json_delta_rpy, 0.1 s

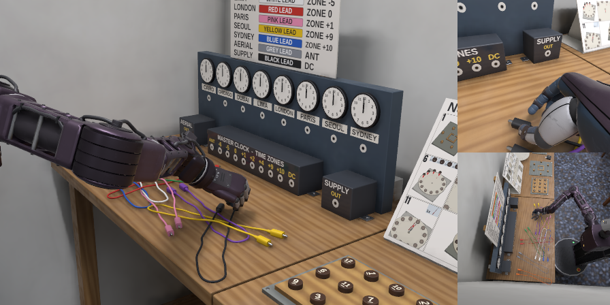R 509 -333 33, 49 39 -78, 62 -79 0, 8, tips 13 25 104, 14 55 104, 5 37 62, -8 34 55, -18 33 50. Base. Camera -226 -1155 492, 63 72 -31, 75 -66 0

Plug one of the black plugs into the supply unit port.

{"arm": {"position": {"x": 0.8, "y": 0.3, "z": -5.9}, "rotation": {"roll": 0.2, "pitch": -0.1, "yaw": 0.2}, "grip": 0.00, "thumb": {"thumb_x": 0.3, "thumb_y": 8.3, "thumb_z": -1.7}, "index": {"index_x": 0.4, "index_y": -7.3, "index_z": -1.8}, "middle": {"middle_x": 0.0, "middle_y": 0.4, "middle_z": -1.3}, "ring": {"ring_x": -0.1, "ring_y": 0.0, "ring_z": -1.8}, "little": {"little_x": -0.3, "little_y": 0.8, "little_z": -1.1}}}
